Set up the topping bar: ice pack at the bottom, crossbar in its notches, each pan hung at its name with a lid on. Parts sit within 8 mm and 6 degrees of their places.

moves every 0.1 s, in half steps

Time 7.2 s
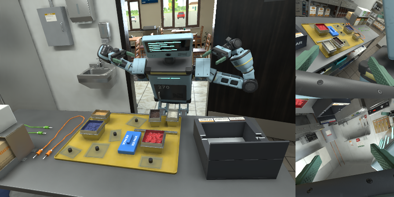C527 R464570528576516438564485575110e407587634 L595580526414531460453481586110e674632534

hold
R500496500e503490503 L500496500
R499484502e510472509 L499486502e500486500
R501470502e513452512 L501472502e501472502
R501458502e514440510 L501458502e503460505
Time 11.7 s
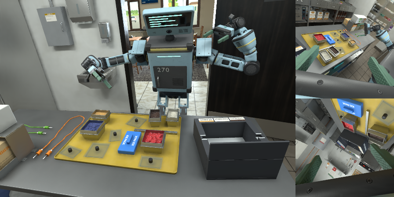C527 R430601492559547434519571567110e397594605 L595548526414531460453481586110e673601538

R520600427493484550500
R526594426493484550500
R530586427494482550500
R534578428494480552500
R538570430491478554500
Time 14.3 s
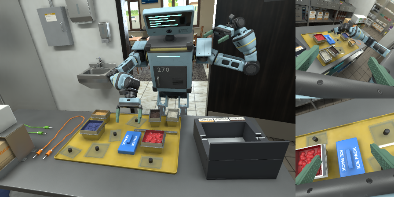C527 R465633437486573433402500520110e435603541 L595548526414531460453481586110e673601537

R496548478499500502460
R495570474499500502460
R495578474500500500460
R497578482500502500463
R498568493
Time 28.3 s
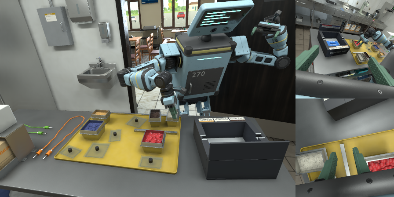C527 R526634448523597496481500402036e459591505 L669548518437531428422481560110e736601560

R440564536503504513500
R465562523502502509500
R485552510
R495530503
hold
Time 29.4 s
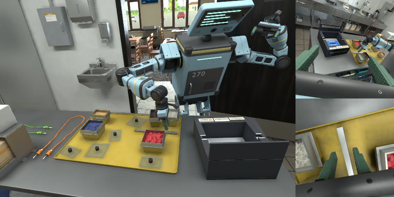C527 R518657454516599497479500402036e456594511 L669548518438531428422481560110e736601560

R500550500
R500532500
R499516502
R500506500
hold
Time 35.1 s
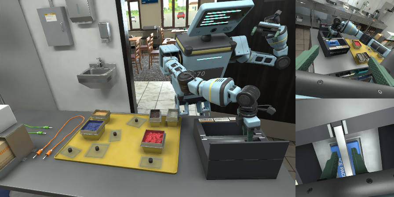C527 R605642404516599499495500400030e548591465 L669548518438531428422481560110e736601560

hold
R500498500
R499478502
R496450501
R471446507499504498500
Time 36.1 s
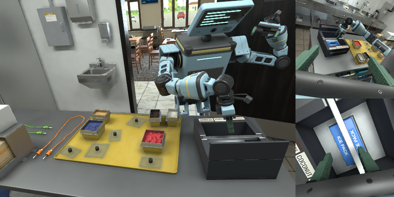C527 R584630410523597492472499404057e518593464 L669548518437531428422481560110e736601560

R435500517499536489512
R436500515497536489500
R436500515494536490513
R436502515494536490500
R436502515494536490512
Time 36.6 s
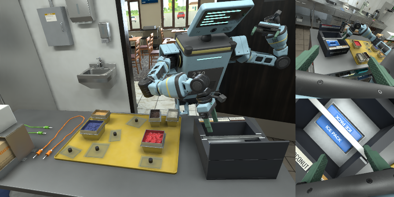C527 R568630414528594480444499417082e495597472 L669548518437531428422481560110e736601560

R436502515494536490500
R436504515494536492512
R436502514494534492500
R434502513491534493504
R434502515491536493500
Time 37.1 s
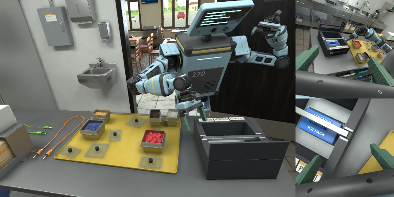C527 R551631418526590464419500441110e477599485 L669548518437531428422481560110e736601560

R433504517491536493500
R432502514491536495500
R432502514489536495500
R432502514488536497500
R431504516490536497500
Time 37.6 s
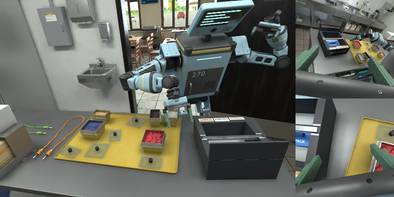C527 R530632423513584447403500475110e464597499 L669548518438531428422481560110e736601560

R431504516490536497500
R431504516490536499500
R431506516490536499500
R427508517489534501500
R418512521489534501500
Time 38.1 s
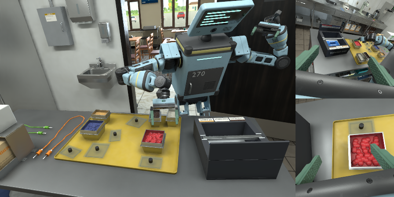C527 R510633428494578437400500509110e456592512 L669548518438531428422481560110e736601560

R419516521489528501500
R435522519494518500500
R457522513
R482512505500502500500
hold
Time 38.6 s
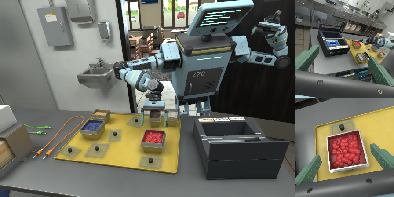C527 R498637432487575435402500520110e451585522 L669548518438531428422481560110e736601560

hold
hold
R498514479501502502500
R495532459
R497550460
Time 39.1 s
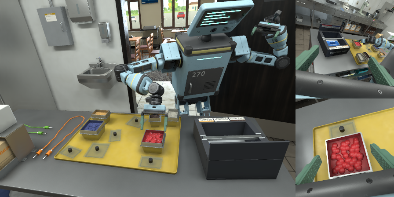C527 R497642427485575436402499521110e453589518 L669548518438531428422481560110e736601560

R497556474
R497548489
R499532498
hold
R500504500
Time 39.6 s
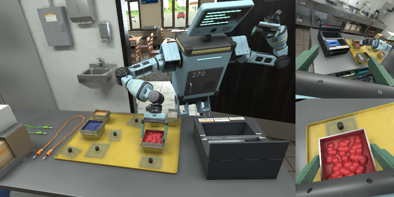C527 R497651424485575436402499521110e454594516 L669548518438531428422481560110e736601560

R500500500
R499500502502500501500
hold
R500500500
R501500498500500500460
R500500500500500500460
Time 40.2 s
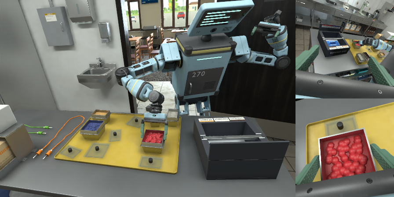C527 R497651424485576436402499521108e454594516 L669548518438531428422481560110e736601560

R500500500500500500460
R500500500500500500490
R500496500500500500490
R500474500500500500490
R502446501
R509418496
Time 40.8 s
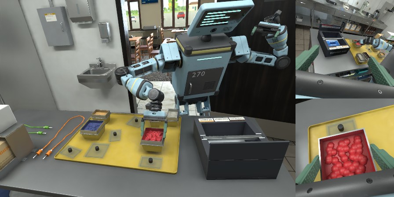C527 R497646424485576437402499521106e454592516 L669548518438531428422481560110e736601560

R520404495
R539402488498498499500e512494470
R553412481498496499500e521504454
R568426477498496499500e533516439
R580440474498496499500e545520427
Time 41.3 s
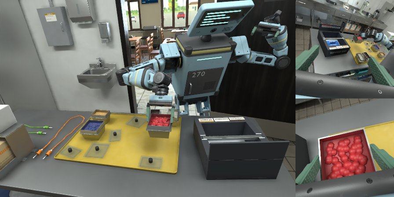C527 R508623420487576436402499519106e459593506 L669548518438531428422481560110e736601560

R587452470498494499500
R592466467
R594472468498496499500
R596480468498494499500
R598486469500494500500
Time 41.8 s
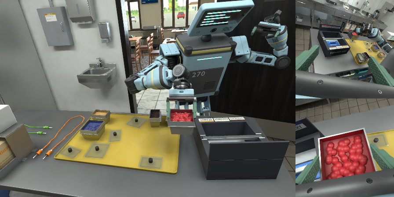C527 R533614411489575435401499515106e476597485 L669548518438531428422481560110e736601560

R598490467500496500500
R598490467498496499500
R598490469498494499500
R598490469
R598492469498496499500
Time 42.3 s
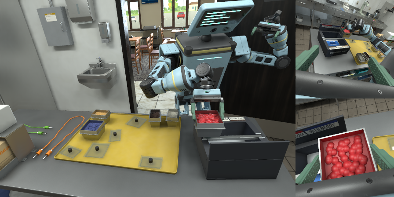C527 R560612402492575435401499511106e500598470 L669548518438531428422481560110e736601560

R598492469498494499500
R596494466500494500500
R596500468500496500500
R598504469498496499500
R594514468498496499500
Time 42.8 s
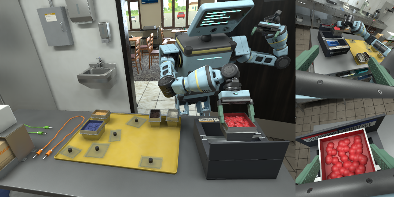C527 R587612392494575434400498507106e525595464 L669548518438531428422481560110e736601560

R587524472501496498500
R561534482
R534536489498498499500
R512524495
hold
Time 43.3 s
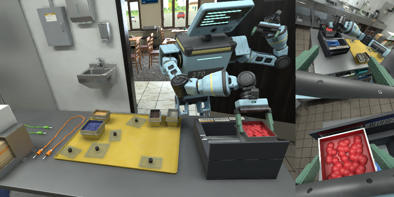C527 R601620387496575434400499505106e539595464 L669548518438531428422481560110e736601560

hold
hold
R500526500
R500552500502500501500e498510501
R500564500e496508501
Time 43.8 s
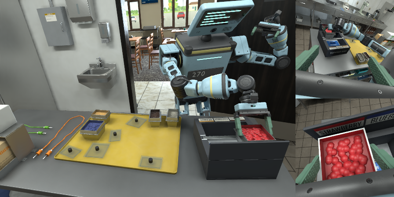C527 R601626387496575434400499505106e539597464 L669548518438531428422481560110e736601560

R500552500e498512501
R501544502e499518502
R499526502
R499508502
hold
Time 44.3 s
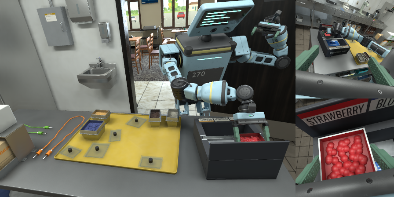C527 R601636387496575434400498505106e539600465 L669548518438531428422481560110e736601560

hold
R500504500500502500510
hold
hold
hold
R500496500
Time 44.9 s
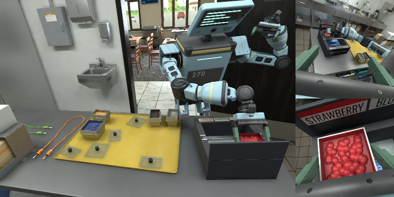C527 R601636387495575434400498505110e539600465 L669548518438531428422481560110e736601560

R500472500
R496444501
R472434511
R442446523
R414466532
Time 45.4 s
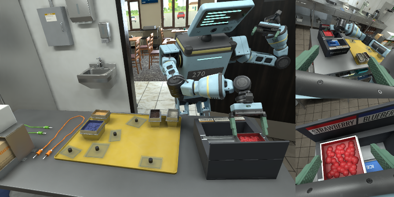C527 R595624390495575434400498505110e531596464 L670548518437531428422481560110e736601560

R402488539
R396502540500502500500
R396504540
R395508542500502500500
R395510542500504500500
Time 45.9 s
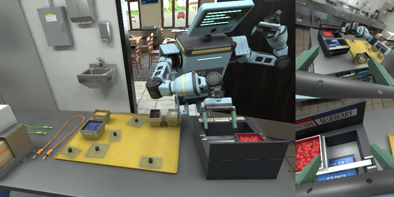C527 R568623401495575434400499506110e502599469 L669548518437531428422481560110e736601560

R396512540
R398510540502504501500
R398510540
R398510540500502500500e409486566
R397512542500502500500e413480574
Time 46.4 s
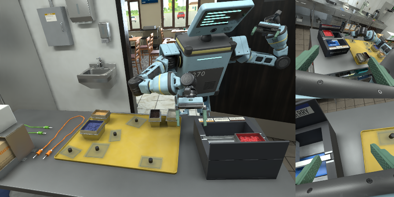C527 R540626412493575434400499509110e476598485 L669548518437531428422481560110e736601560

R398510540500504500500e420478580
R398508540e427472584
R398508540500502500500e432466589
R400510541500504500500e439462593
R398508540
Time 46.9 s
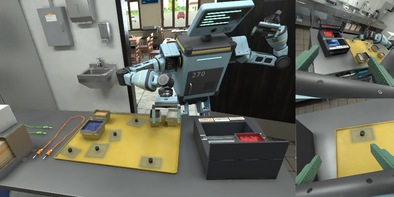C527 R514628423492575434401499511110e457590509 L669548518437531428422481560110e736601560

R398508540499502502500
R398510540499502502500
R400510541500504500500
R398510540
R398510540500502500500
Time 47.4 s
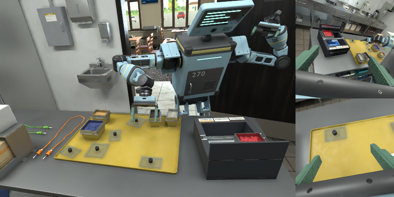C527 R483631435490575434401499514110e449575536 L669548518437531428422481560110e736601560

R398508538500502500500e500454575
R398508538500504500500e504460568
R398508540e506466560
R398508540500504500500e509464552
R398510540
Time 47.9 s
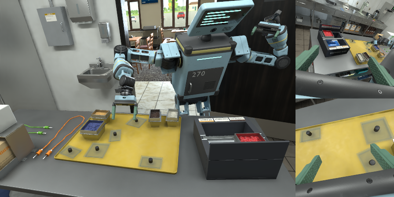C527 R455633447488574434401499517110e450564554 L669548518438531428422481560110e736601560

R400512541500502500500
R398508538500502500500
R400508539500504500500
R400508539e502508523
R400508541499502502500e495540534
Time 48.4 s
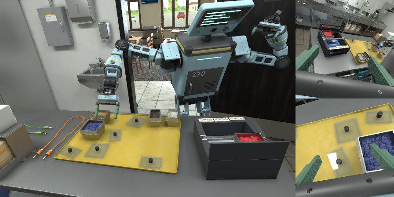C527 R428636458487574435402500520110e452558560 L669548518438531428422481560110e736601560

R402508539
R418508534
R439508525
R467504514
hold
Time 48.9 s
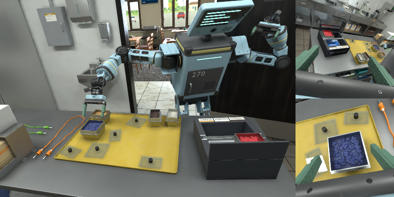C527 R408638466486574434402500520110e451569565 L669548518438531428422481560110e736601560

R500500500
hold
R499502498
R497514481500502500500
R496530464
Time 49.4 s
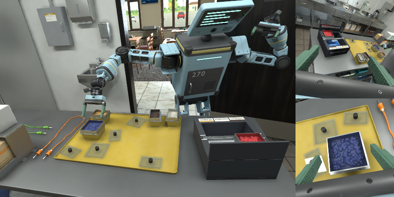C527 R408639465486574435402499521110e450570563 L669548518438531428422481560110e736601560

R495546465500502500500
R494554476
R497546489
R499534498
R499518502
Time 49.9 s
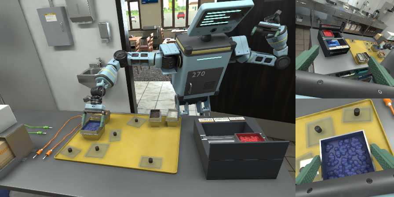C527 R407650459485574435402499521110e448575555 L669548518438531428422481560110e736601560

hold
R500500500
hold
R500500500500500500460
R500500500500500500460
R500500500500500500460
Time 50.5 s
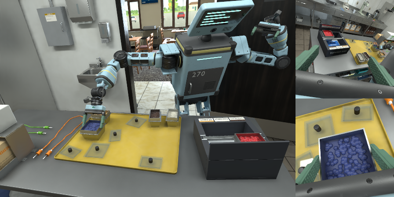C527 R407651459485574435402499521106e448575555 L669548518438531428422481560110e736601560

R500500500500500500490
R500498500500500500490
R504476499500500500490
R512452495
R540442482e506464510
R574444471e506454500
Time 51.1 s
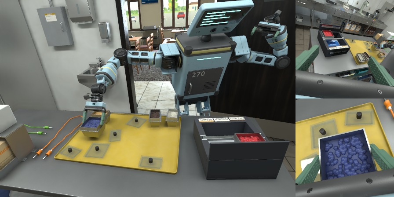C527 R411644457485575435402499521106e449570556 L669548518438531428422481560110e736601560

R594454461498498499500
R596464460
R598472461498498499500e503476480
R598474461498496499500
R598476459
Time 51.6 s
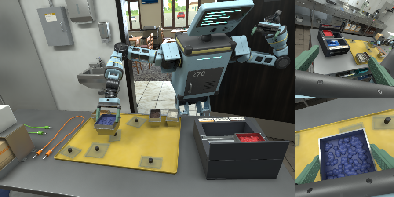C527 R437635446486574434402499519106e450561552 L669548518438531428422481560110e736601560

R598478461500498500500
R598478459500496500500
R598478459
R598478461499496498500
R598478461
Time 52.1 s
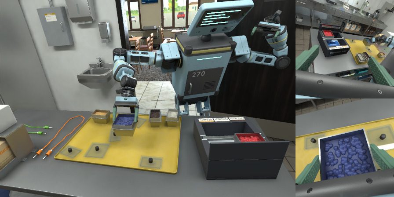C527 R463630435488574434401499517106e449568542 L669548518438531428422481560110e736601560

R598480461498496499500
R600480459500496500500
R598478459500496500500
R598478461498496499500
R598480461498496499500
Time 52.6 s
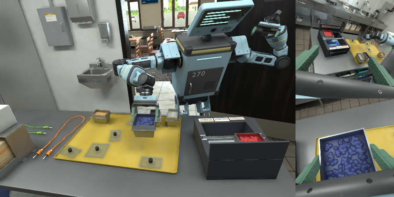C527 R490624423490574434401499514106e451583523 L669548518438531428422481560110e736601560

R600480461500496500500
R598478461500496500500e546546409
R598478459498496499500e553534411
R598478461498496499500
R598478461498496499500
